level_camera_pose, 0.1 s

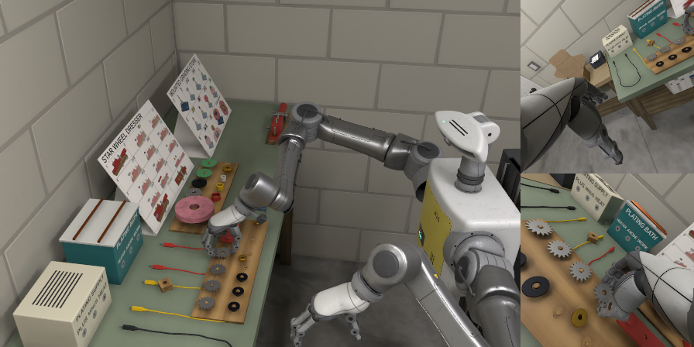R -113 1050 1242, -3 100 0, -99 -3 -10, 41, tips 14 21 134, 26 79 135, 7 78 135, -11 45 63. L 135 882 780, 0 100 0, 100 0 2, 104, tips 9 10 133, 25 -112 135, 7 -113 135, -11 -113 131. Base. Camera 1083, 0 53 85, 100 0 0
R472763560497600500401497490041t500500500i500500500m500500500r500500500 L534721445500600500600500502104t500500500i500500500m500500500r500500500 B500500500

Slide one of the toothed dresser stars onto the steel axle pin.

R472755563497600500401497490026t501512498i499493499m500495499r500501498 L534720445500600500600500502104
